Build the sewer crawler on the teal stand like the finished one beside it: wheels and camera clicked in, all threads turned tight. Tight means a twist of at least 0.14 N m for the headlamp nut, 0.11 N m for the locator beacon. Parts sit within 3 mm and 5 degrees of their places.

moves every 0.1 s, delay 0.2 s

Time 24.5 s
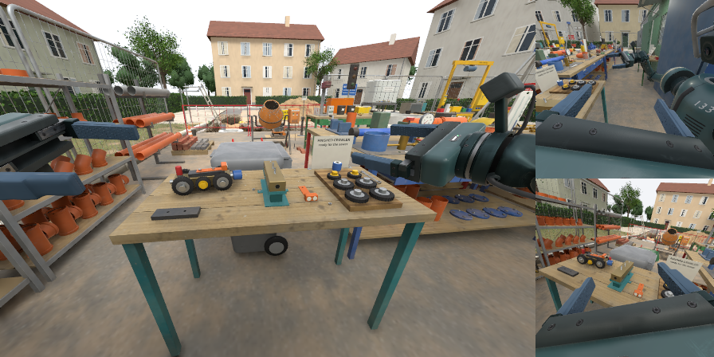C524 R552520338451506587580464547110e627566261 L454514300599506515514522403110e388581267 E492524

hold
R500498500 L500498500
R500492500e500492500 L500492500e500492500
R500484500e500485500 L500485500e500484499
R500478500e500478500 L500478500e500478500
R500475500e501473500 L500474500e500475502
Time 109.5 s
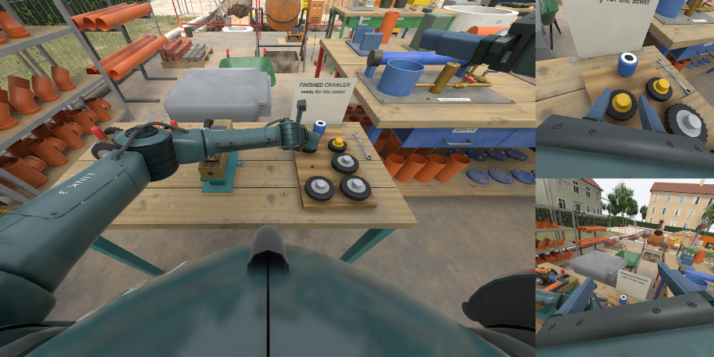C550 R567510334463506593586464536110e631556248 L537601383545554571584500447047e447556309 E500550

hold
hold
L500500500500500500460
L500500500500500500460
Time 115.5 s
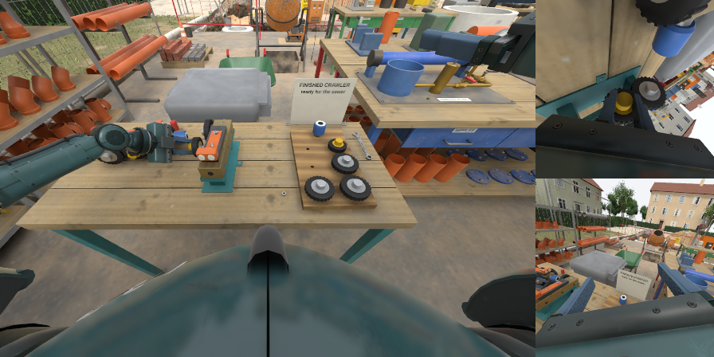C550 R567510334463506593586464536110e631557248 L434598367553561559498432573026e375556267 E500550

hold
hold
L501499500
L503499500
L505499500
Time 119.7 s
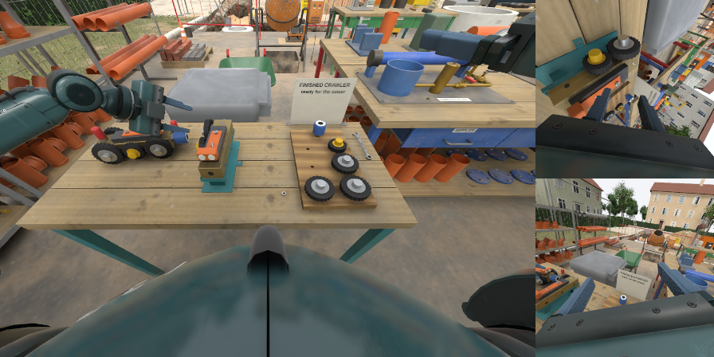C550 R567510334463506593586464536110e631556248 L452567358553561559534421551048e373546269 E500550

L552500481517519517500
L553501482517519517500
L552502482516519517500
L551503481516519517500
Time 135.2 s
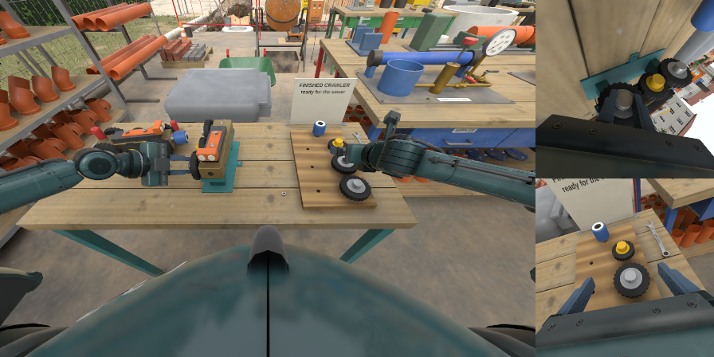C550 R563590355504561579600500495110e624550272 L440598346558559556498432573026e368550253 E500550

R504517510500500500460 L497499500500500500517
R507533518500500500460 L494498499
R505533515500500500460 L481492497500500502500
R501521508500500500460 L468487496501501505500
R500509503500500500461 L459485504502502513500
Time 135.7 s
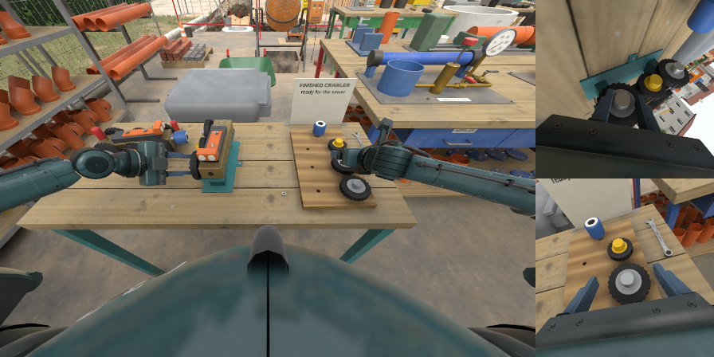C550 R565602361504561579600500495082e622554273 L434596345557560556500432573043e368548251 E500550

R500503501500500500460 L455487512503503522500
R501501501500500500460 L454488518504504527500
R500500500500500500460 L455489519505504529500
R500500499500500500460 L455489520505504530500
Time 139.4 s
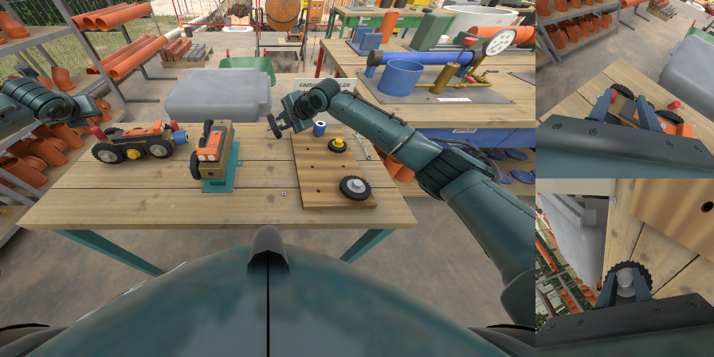C550 R502589393450568554530572437027e579562305 L361573374458558570586500551043e370544261 E500550

R462498520493509520500
R474498515495506515500
R485498509497504509500
R494498504499502504500
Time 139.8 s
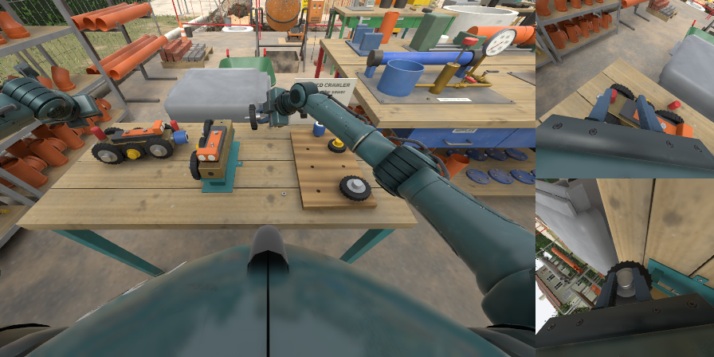C550 R488588400439560552505569427027e562563308 L361573374458558570586500551043e370544261 E500550

hold
hold
hold
R497510489
R494519479
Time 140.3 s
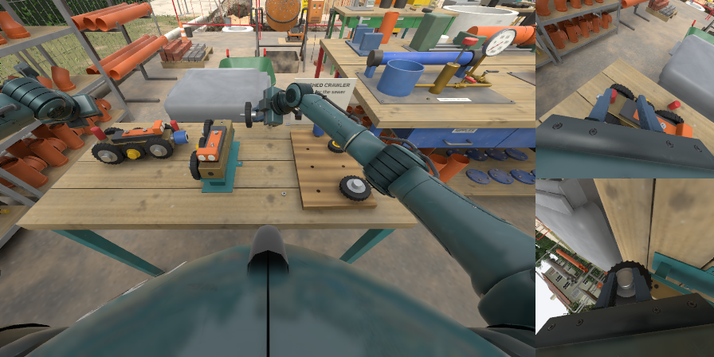C550 R486588401438558553501568427027e560563308 L361573374459558570586500551043e370544261 E500550

R493523476501500501500
R493518479
R495513485
R497507491
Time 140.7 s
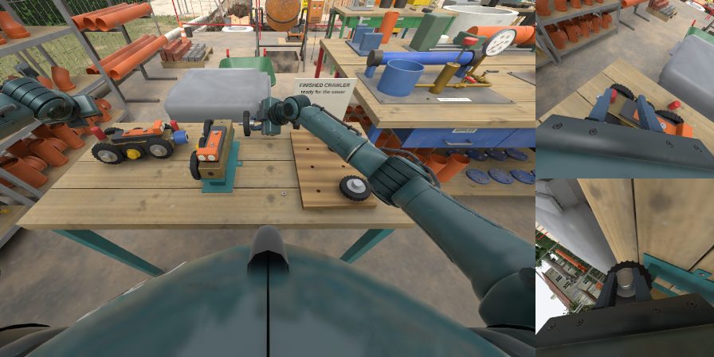C550 R483597392438558553501569427027e565571304 L361573374459558570586500551043e370544261 E500550

R495503496
R492501499
R491499500
R493499500
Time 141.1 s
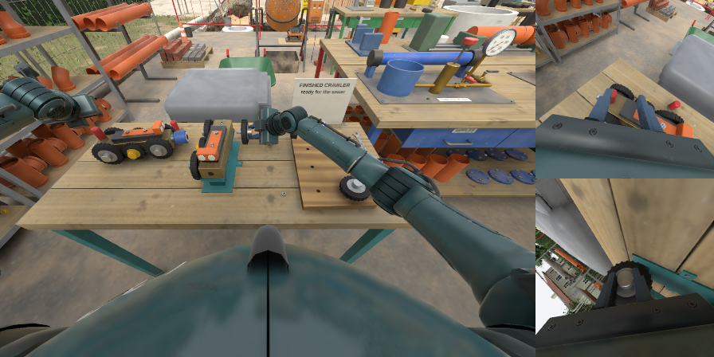C550 R481599389438558553501568427027e565573304 L361573374458558570586500551043e370544261 E500550

R496499499
hold
hold
hold
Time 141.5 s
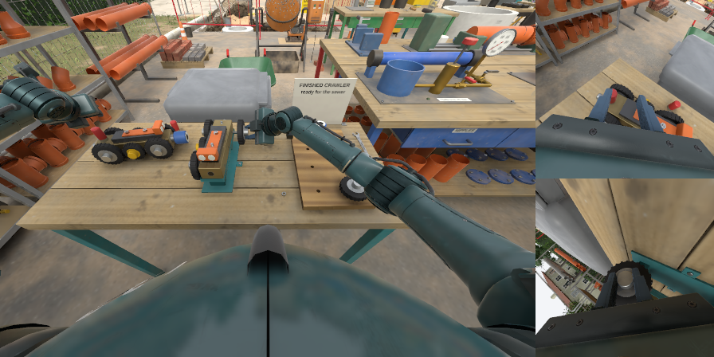C550 R479599389438558553501568427027e563573304 L361573374458558570586500551043e370544261 E500550

R499499501
R497499501
R495499500
R494499500
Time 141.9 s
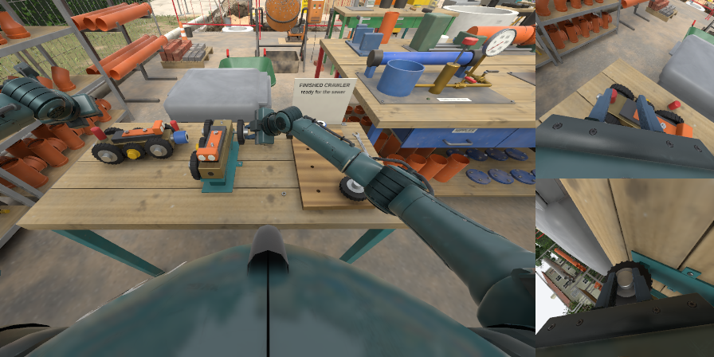C550 R478599389438558553501568427027e562573304 L361573374458558570586500551043e370544261 E500550

R492499500
R488499500
R485500500
R482499500
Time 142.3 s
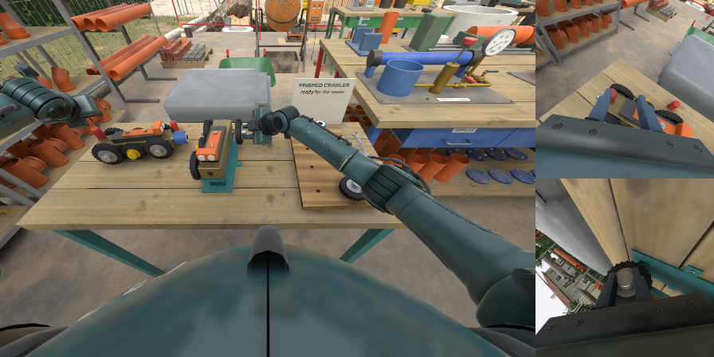C550 R476599389438558553501568427027e560572305 L361573374458557570586500551043e370544261 E500550

R491499500
hold
R495500500500500501500
hold
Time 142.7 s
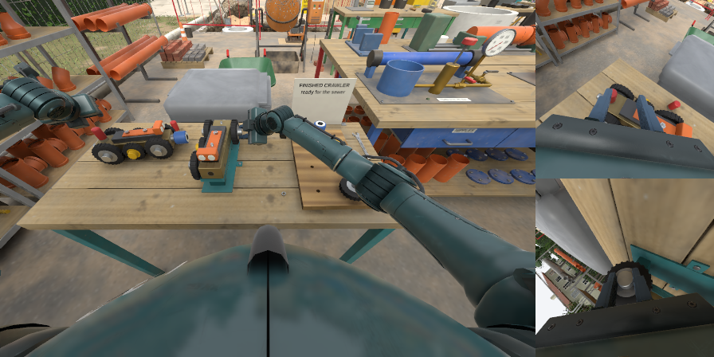C550 R473598389439558554501568427027e558572305 L361573374458558570586500551043e370544261 E500550

hold
R487499500500498503500
R479499500500497504500
R471498499500497505500
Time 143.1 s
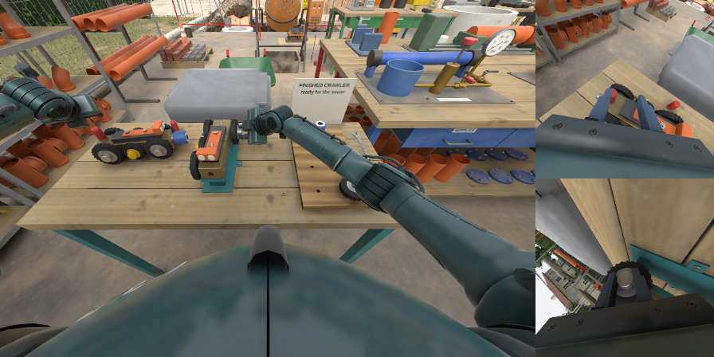C550 R473598390438558553501568427027e557572305 L361572374458557571586500551043e369544262 E500550

R465498499500496505500
R464498499 L497504502
R497502502500500500500 L496505502 B500500500
hold
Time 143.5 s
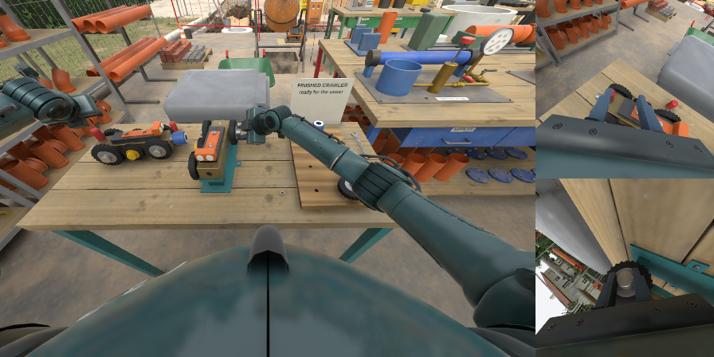C550 R471598390438558552502568426027e554571306 L360572374458557571586500551043e368545262 E500550

R496502502
R495502502500500500500
hold
hold
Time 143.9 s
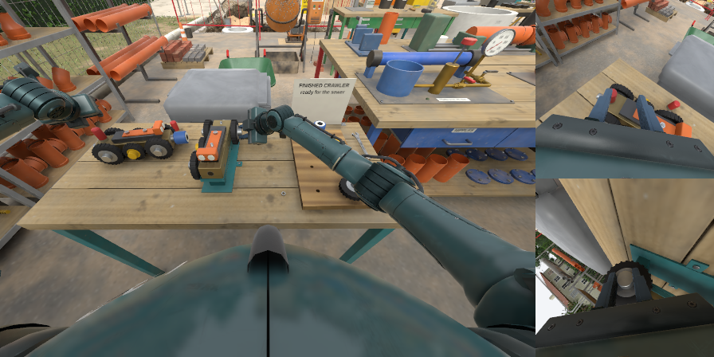C550 R473598389438558552502567426027e557571305 L361573374458557571586500551043e370544261 E500550

R496502501
hold
R497501501501501500500
R498501501
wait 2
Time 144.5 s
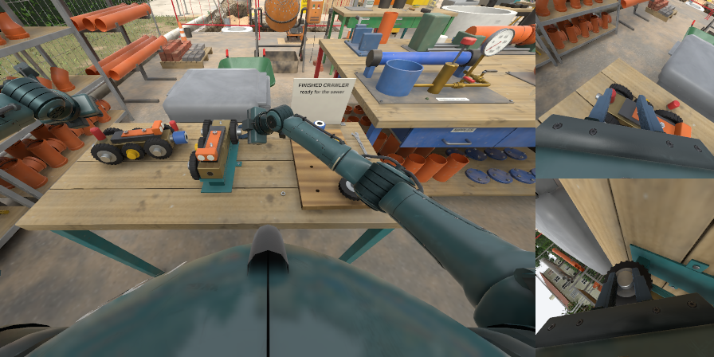C550 R473598389438559552502568426027e557572305 L361573374458558570586500551043e370544261 E500550

R486500501501500502500
R473499501501498503500
R465498500501497504500
R459498500501497505500
R496502502500500500500 B500500500
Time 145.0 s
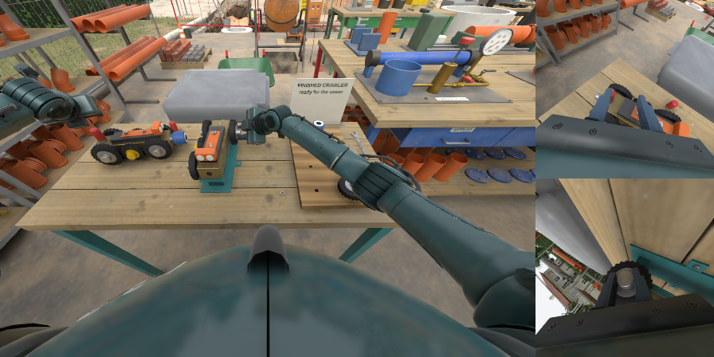C550 R471599390438559552502567426027e554571306 L360572374458557571586500551043e369545262 E500550

hold
hold
hold
hold
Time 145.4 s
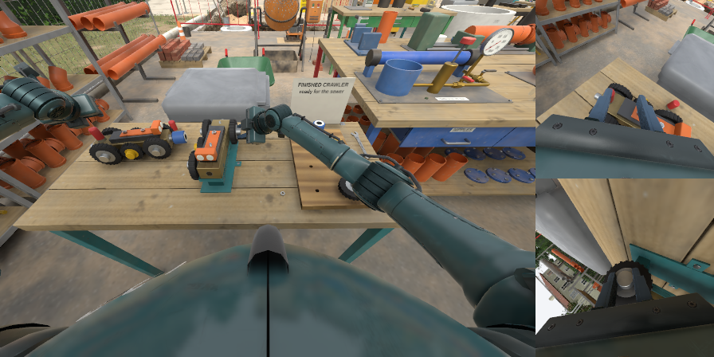C550 R472599390438559552502567426027e556571305 L361573374458558570586500551043e370544261 E500550

R497502501
hold
R499502500
R500501500501500500500
R501501500502501500500
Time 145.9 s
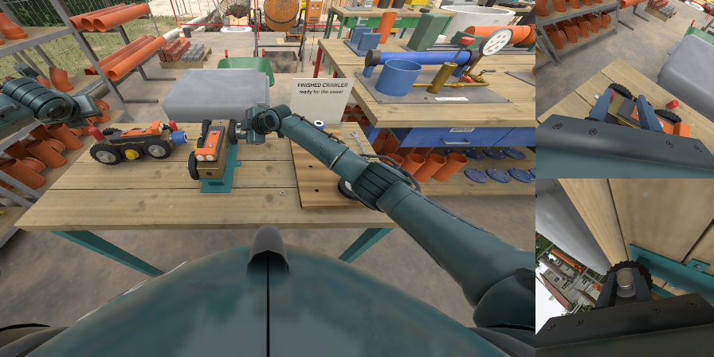C550 R471599389438559551502567426027e556571305 L361573374458558570586500551043e370544261 E500550

R502501500
R503501500
hold
hold
R503501501502501499517
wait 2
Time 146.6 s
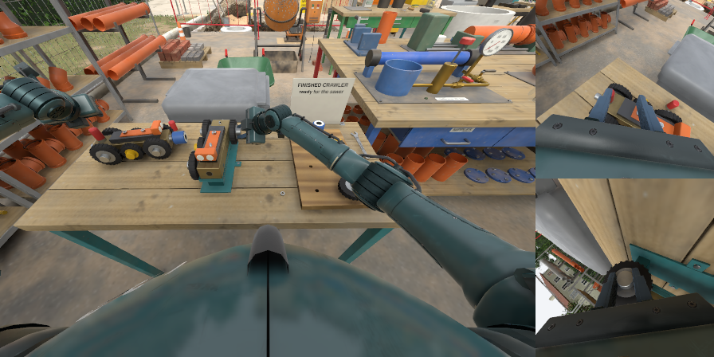C550 R472599389438559552502567426027e556571305 L361573374459558570586500551043e370544261 E500550

hold
hold
hold
R509496498501499500500
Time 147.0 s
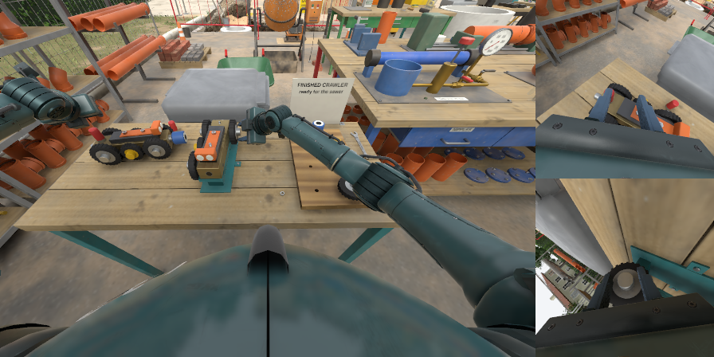C550 R472599389439559553502568427044e557572305 L361573374458558570586500551043e370544261 E500550

R525489495501499498500
R540487493503497492504
R547491493507493484500
R550496493510491477500
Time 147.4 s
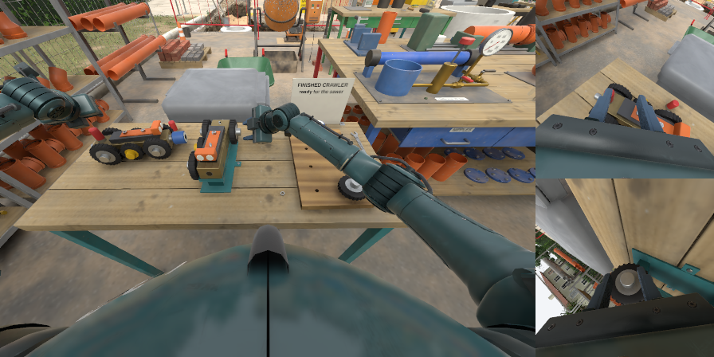C550 R482595388441560553507570429047e566572304 L361573374459558570586500551043e370544261 E500550

R552499493511490473500
R553499493512489472500
R553499494512489472500
R552499494511489472500
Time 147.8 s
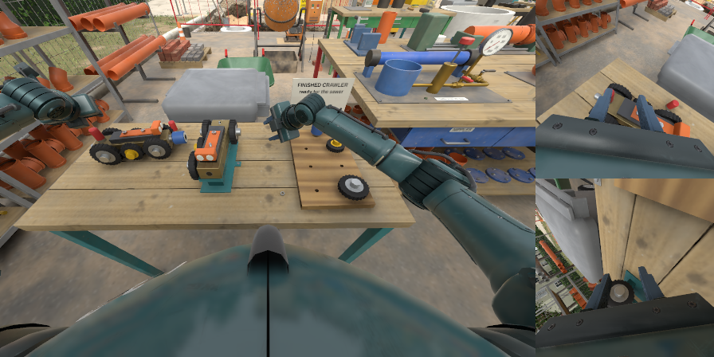C550 R505594385458570557544571445048e583566303 L361573374459558570586500551043e370544261 E500550

R551498494511489472500
R552497495512489472500
R552497495512489472500
R552497495512490472500
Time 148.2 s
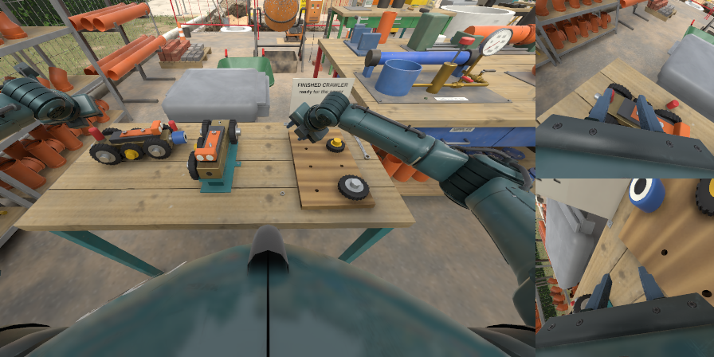C550 R527593382478572565578553467048e597560298 L361573374459558570586500551043e370544261 E500550

R551497494512490472500
R549496495511490473500
R544496496510491476500
R535497496508492481500
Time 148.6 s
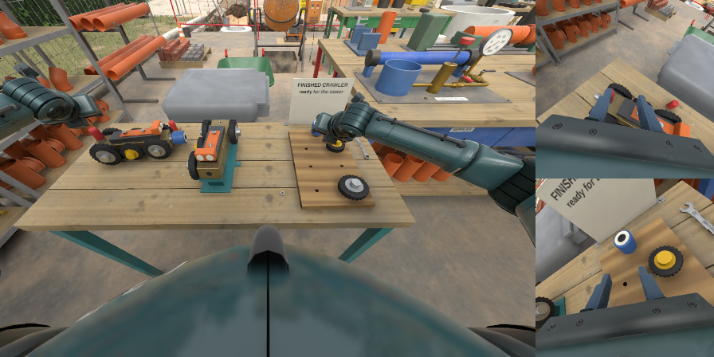C550 R552591380498563577598515490048e609555290 L361573374459558570586500551043e370544261 E500550

R523498497505495487500
R511499499503498493500
R504500500
hold
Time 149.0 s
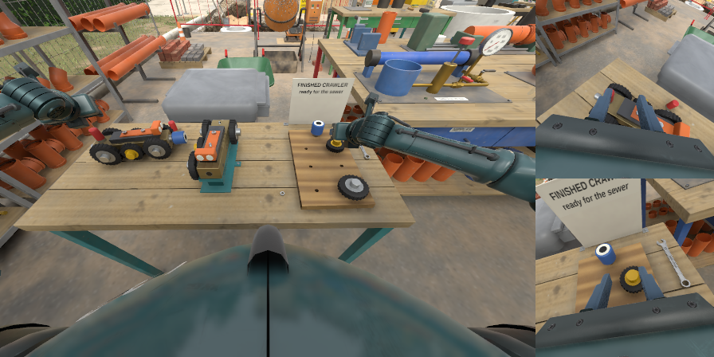C550 R561590379503557582600499497048e615553284 L361573374458558570586500551043e370544261 E500550

R500500500
hold
R501509506
R505526516
R505534519
